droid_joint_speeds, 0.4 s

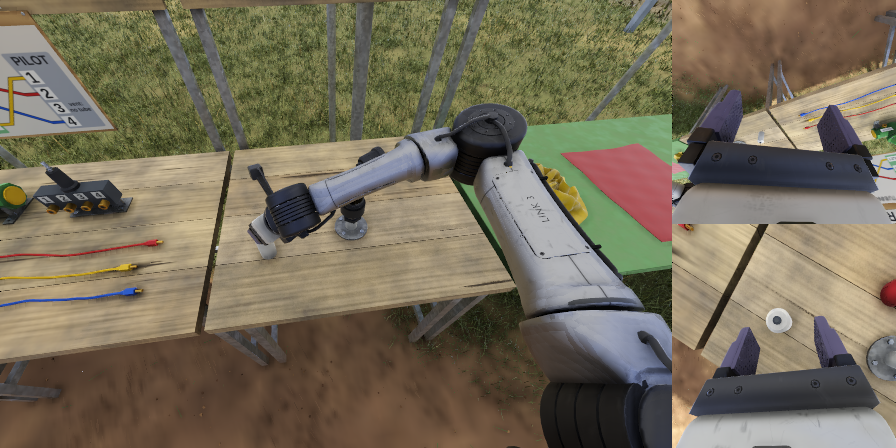R joints 98 41 -105 113 -127 64 76, 579 -145 137, 62 10 -78, 16 -99 0, 68. L joints 3 124 13 107 127 -90 137, 380 441 385, 5 -2 -100, 90 43 4, 94. Torso joints 297. Base. Head -39 53. Camera 218 -47 589, 47 -38 -79, -63 -78 0

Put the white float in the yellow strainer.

[-0.05, -0.10, -0.05, -0.11, -0.07, -0.08, 0.02, 0.27, 0.00, 0.01, 0.01, -0.03, 0.01, -0.02, -0.01, 0.00, -0.010, 0.000, 0.000, 0.000, 0.00, 0.00]
